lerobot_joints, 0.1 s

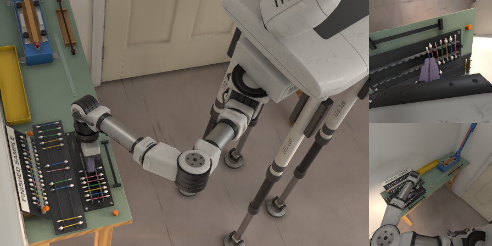R joints -27 103 96 107 90 98 122, 703 -145 844, 12 32 -94, 33 88 34, 1. Torso joints 548. Camera 1195 551 2441, -44 -34 -83, -77 62 15
{"j1.pos": -26.7, "j2.pos": 102.7, "j3.pos": 95.8, "j4.pos": 106.7, "j5.pos": 90.1, "j6.pos": 97.7, "j7.pos": 122.1, "grip.pos": 1, "t1.pos": 548.5}

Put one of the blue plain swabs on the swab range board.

{"j1.pos": -26.5, "j2.pos": 102.3, "j3.pos": 96.4, "j4.pos": 106.6, "j5.pos": 90.5, "j6.pos": 97.3, "j7.pos": 122.0, "grip.pos": 0, "t1.pos": 548.4}
